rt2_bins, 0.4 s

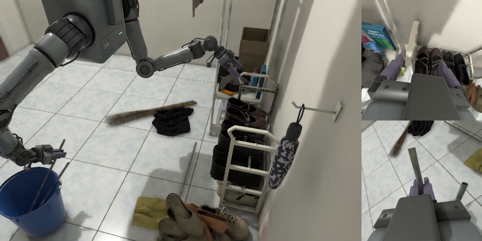R -151 -267 351, 25 74 -62, 90 -42 -13, 14. L 625 295 626, 76 0 -64, 0 -100 0, 94. Base. Camera 634 -979 1309, -19 74 -64, 97 25 1

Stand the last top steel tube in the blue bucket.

0 118 109 99 136 123 125 255 128 128 128 128 128 128 2 128 128 128
